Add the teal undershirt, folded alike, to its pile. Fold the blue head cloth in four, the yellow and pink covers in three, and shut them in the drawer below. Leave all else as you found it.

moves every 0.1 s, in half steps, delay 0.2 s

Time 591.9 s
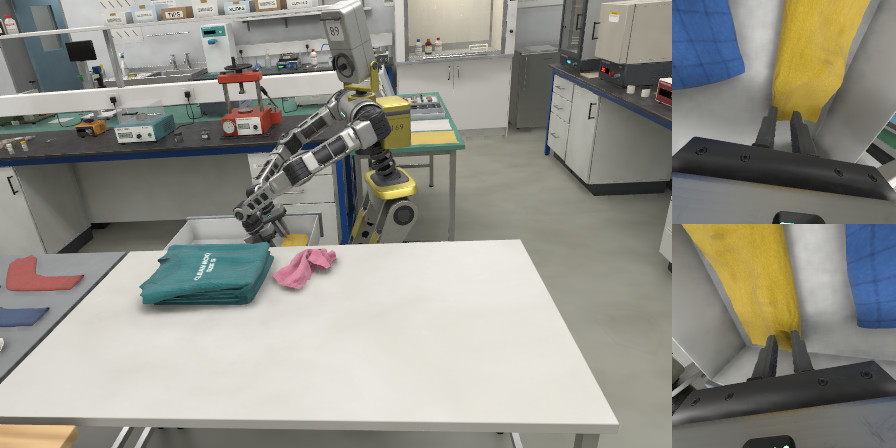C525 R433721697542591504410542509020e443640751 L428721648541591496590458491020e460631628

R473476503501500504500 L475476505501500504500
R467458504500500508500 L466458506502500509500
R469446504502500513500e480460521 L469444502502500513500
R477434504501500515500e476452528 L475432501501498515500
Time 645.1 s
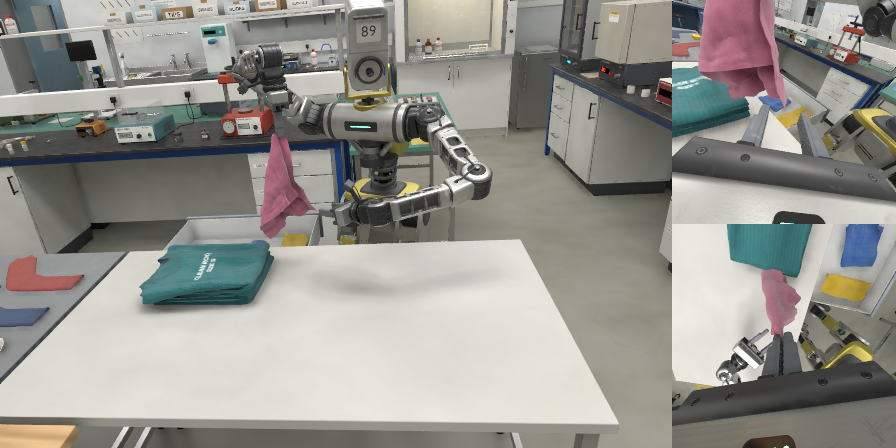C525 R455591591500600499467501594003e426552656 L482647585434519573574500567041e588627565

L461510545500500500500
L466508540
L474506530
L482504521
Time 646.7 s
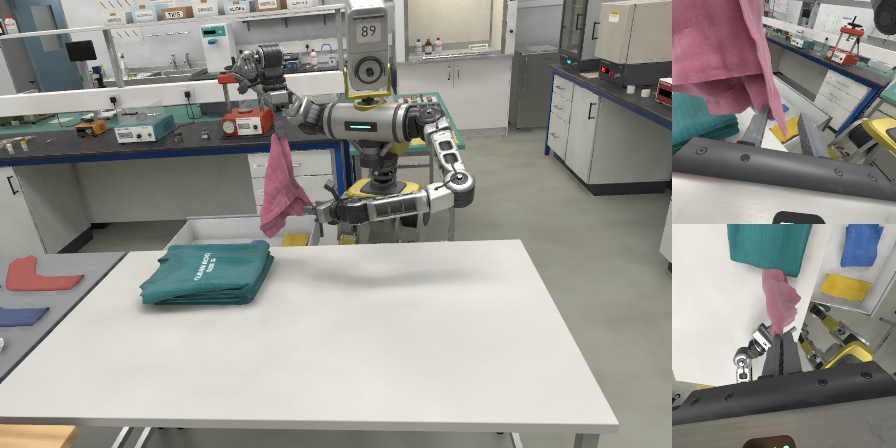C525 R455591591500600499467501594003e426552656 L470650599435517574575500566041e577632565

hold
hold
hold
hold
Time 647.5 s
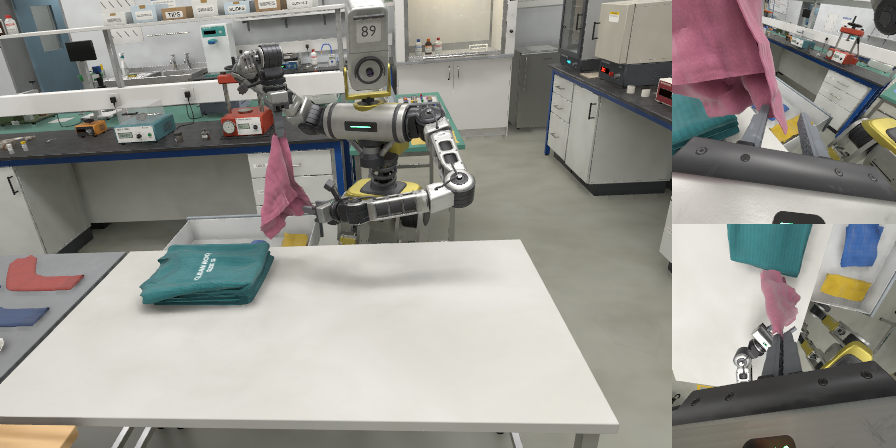C525 R455591591500600499467501594003e426552656 L470650599435517574575500566041e577632565

hold
hold
hold
hold
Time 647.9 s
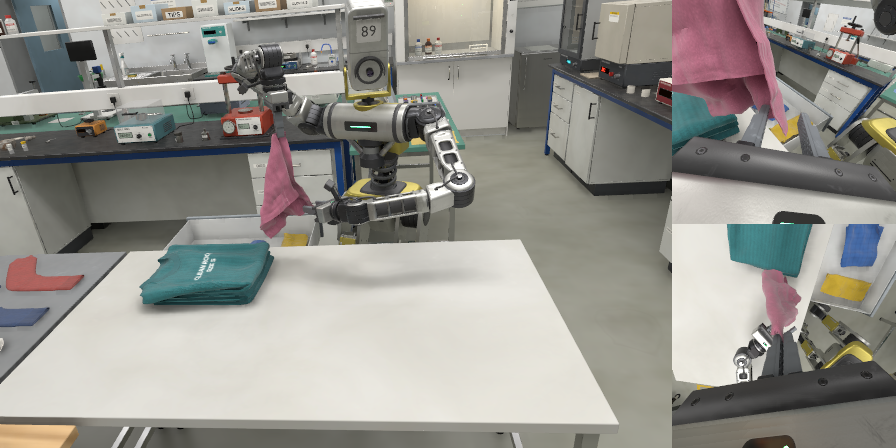C525 R455591591500600499467501594003e426552656 L470650599435517574575500566041e577632565

hold
hold
hold
hold
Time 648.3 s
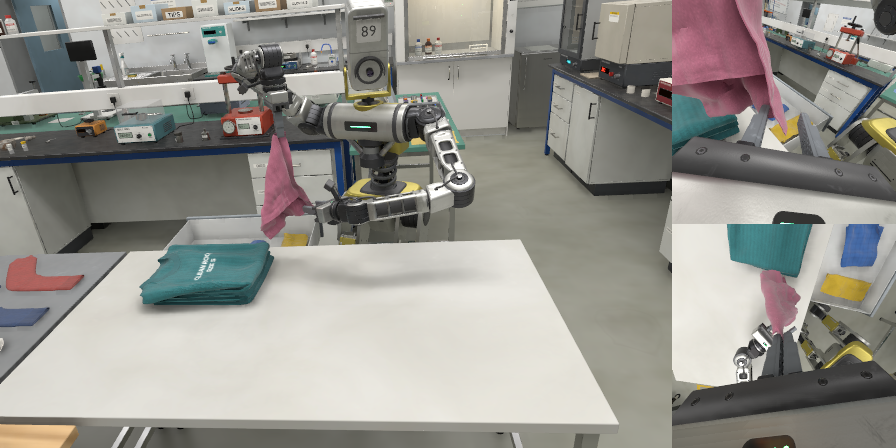C525 R455591591500600499467501594003e426552656 L470650599435517574575500566041e577632565

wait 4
L500500500500500500460
hold
hold
hold
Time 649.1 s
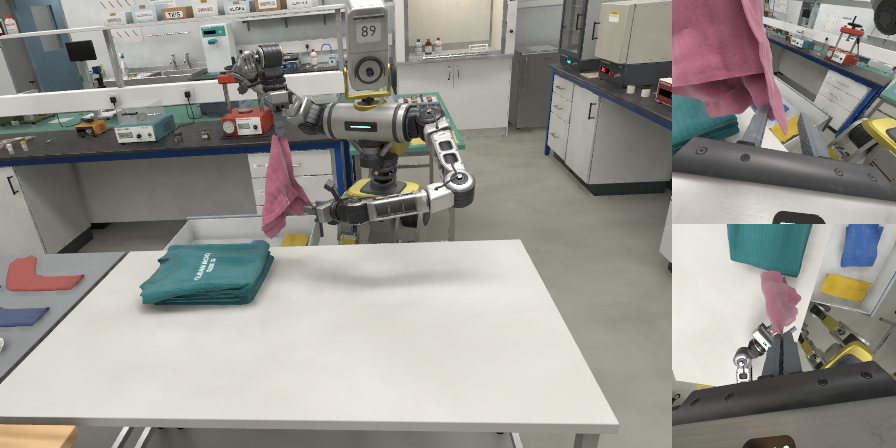C525 R455591591500600499467501594003e426552656 L470650599435517574575500566013e577632565

hold
hold
hold
hold
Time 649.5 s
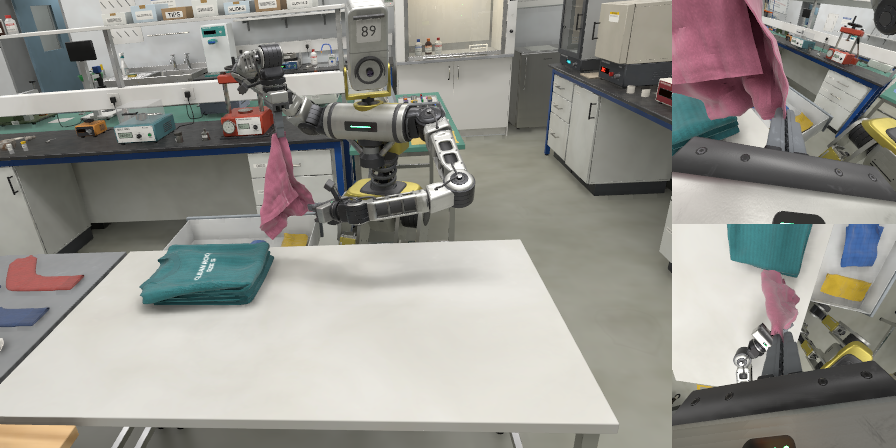C525 R455591591500600499467501594003e426552656 L470650599435517574575500566002e577632565

hold
hold
hold
hold
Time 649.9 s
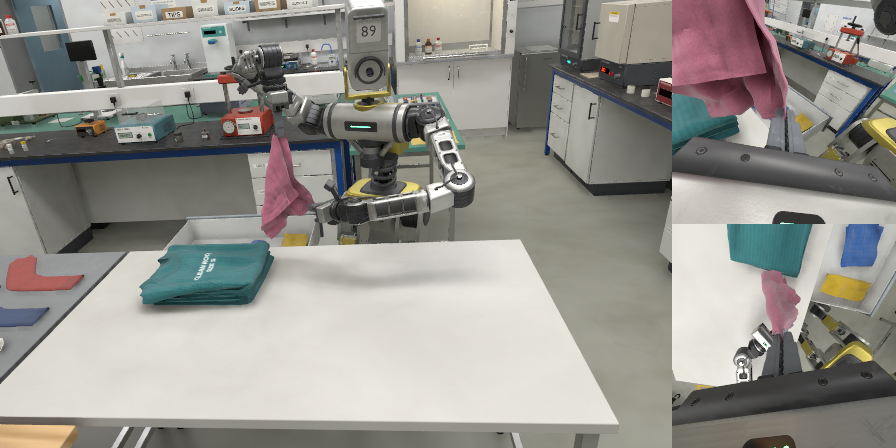C525 R455591591500600499467501594003e426552656 L470650599435517574575500566002e577632565

hold
hold
hold
hold
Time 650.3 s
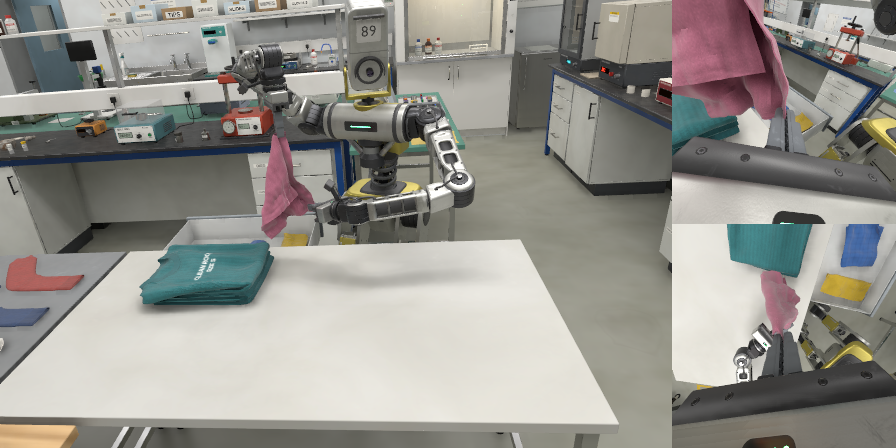C525 R455591591500600499467501594003e426552656 L470650599435517574575500566002e577632565

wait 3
R501502506503506496500 L513496496497498495500
R501504516503514493500 L528494493492494490500
R501510525502520490500 L545488490485492485500
R502514531502526488500 L555482488481490482500
R502516533505528487500 L558476487478488479500
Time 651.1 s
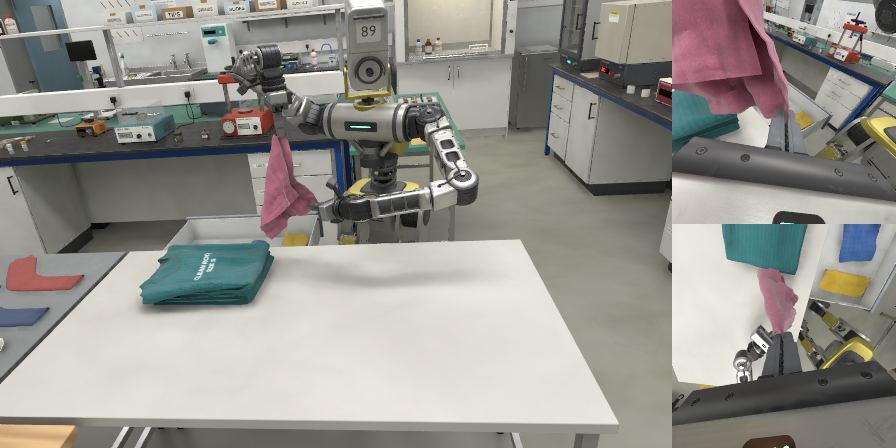C525 R455592592502600501471500596003e425552657 L472649598434522572574500568002e580629564

R504516531503528486500 L558476487478488477500
R502518531503528486500e479506537 L556472486480490478500
R502520531501526486500 L553468488482490478500
R503524527501526486500 L551466488482488476500
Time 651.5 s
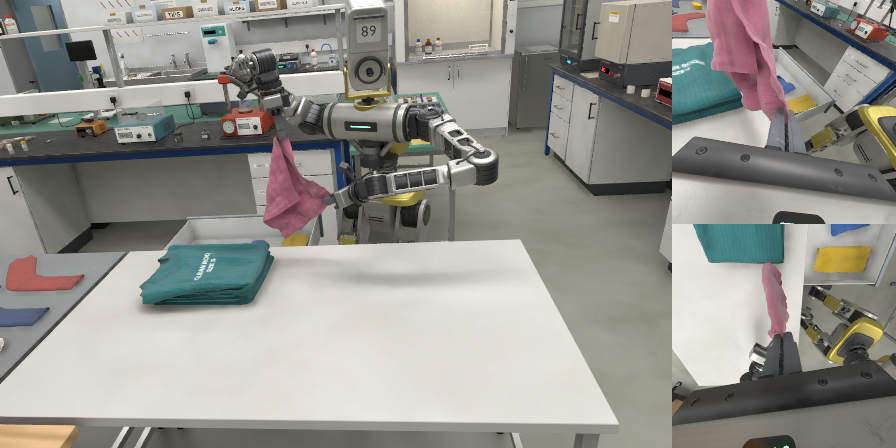C525 R455595599512599501490500600003e420554663 L484645596433542561568500574002e593614563

R501526527499524485500 L551462488483488474500
R501528527498524487500 L547458487480488476500
R503528525498524487500 L545454488480488476500
R503526525498524487500 L543452490483490474500
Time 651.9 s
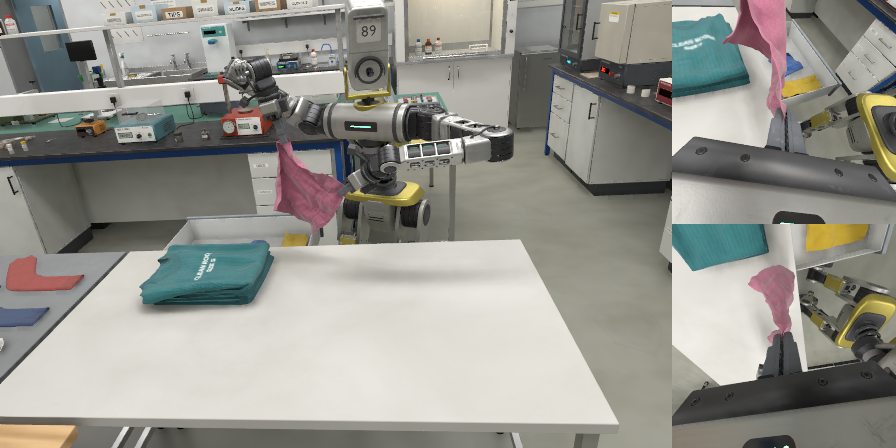C525 R456600605522598498510500600003e415557672 L496638593438561549561499579002e602601566

R503528525496524487500 L539452487485490475500
R505528525496524487500 L537450487485490475500
R506528524496524487500 L535448488487490475500e498448512
R506526522496522487500 L529450489488490477500e494452509
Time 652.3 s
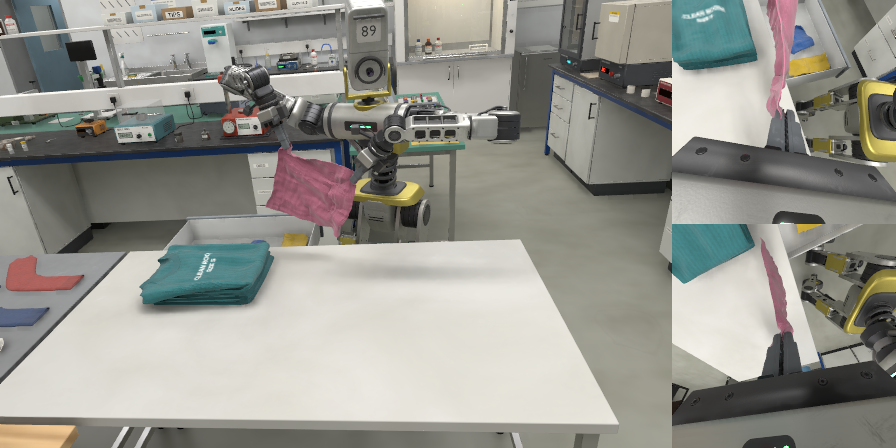C525 R456606611530595491527500596003e410562681 L505627590447577534554500584002e606590569

R504524519496520489500 L524454490489492482500
R504518513497516493500 L518464493491496486500
R502512509499510496500 L511476494494496489500
R499506506 L507488497
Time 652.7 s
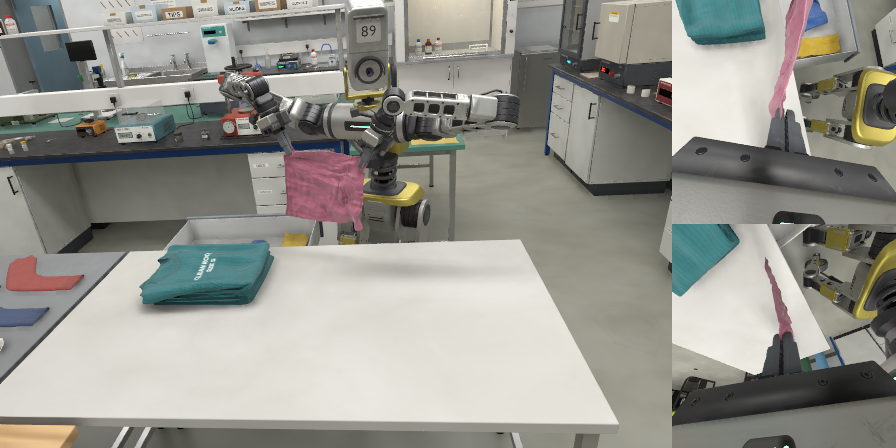C525 R458612615537591483543500590003e406568689 L512617588458588523548500588002e606581571

hold
hold
hold
hold
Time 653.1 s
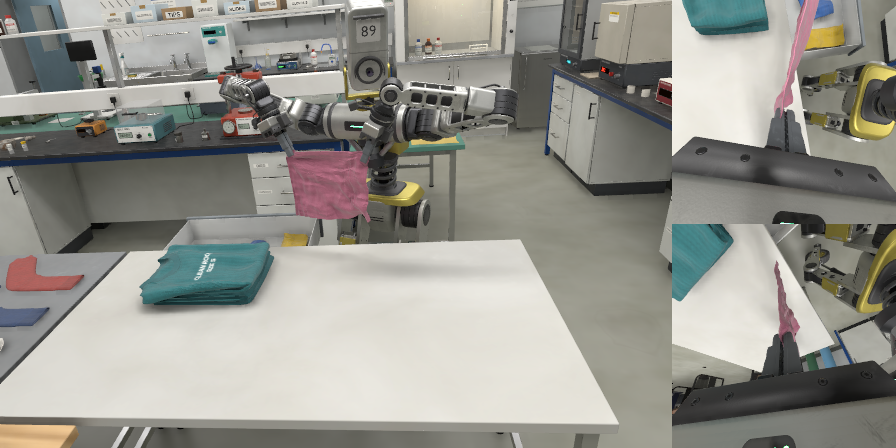C525 R459613617539590480547499588003e405571692 L513613588463591520547500588002e604578571

hold
hold
hold
hold
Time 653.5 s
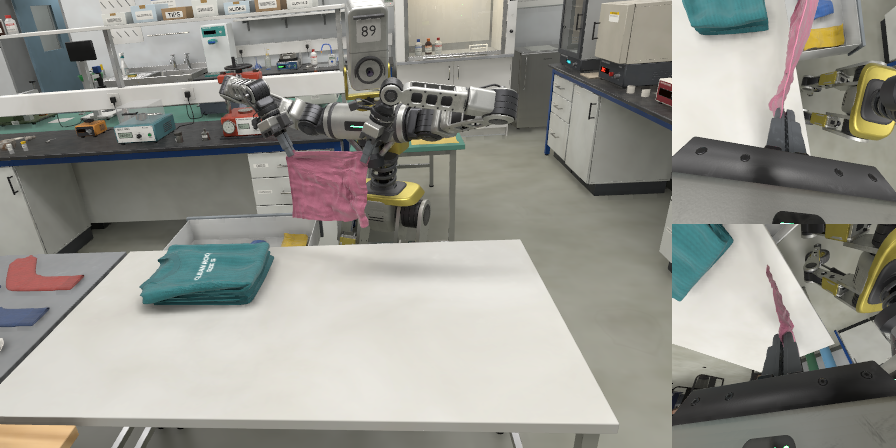C525 R459613617539590480547499588003e405571692 L513613588463591520547500588002e604578571

hold
hold
hold
hold
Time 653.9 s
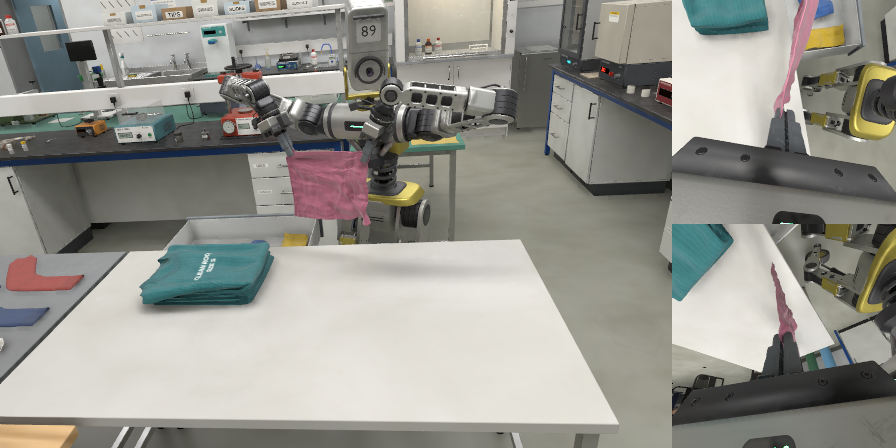C525 R459613617539590480547499588003e405571692 L513613588463591520547500588002e604578571

hold
B499500503
B495500514
B489500531
